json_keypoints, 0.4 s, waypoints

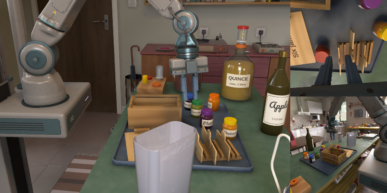R 568 -92 164, 9 -13 -99, 98 17 6, 22. Camera 478 -916 466, -6 94 -35, 100 6 -1
{"arm": {"points": [557.5, -76.0, 282.8, 547.5, -95.5, 163.0, 588.4, -88.5, 165.6]}}

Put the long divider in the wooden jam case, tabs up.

{"arm": {"points": [606.9, -136.1, 254.6, 586.8, -137.6, 134.5, 628.3, -134.4, 134.7]}}
